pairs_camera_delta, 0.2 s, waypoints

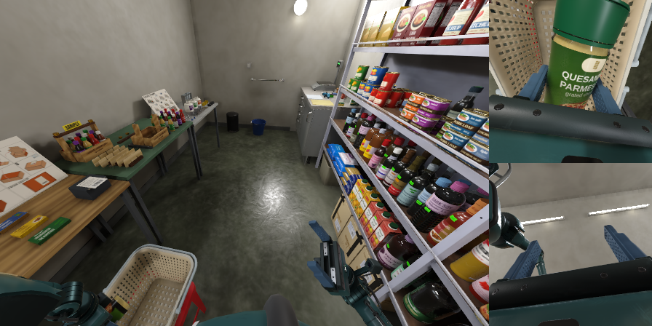R 171 198 401, -62 -74 -24, 34 -53 78, 100. L -448 514 528, 1 82 57, -90 -25 36, 65. Base. Head 10 35. Camera 1439, 0 -82 -57

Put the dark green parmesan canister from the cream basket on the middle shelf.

R: position x=+0 y=+0 z=+0 | L: position x=+15 y=-2 z=+1 rotation rx=+0.0 ry=-0.4 rz=-2.5 grip=-10 | base forward=+0 left=+0 turn_left=+0.0
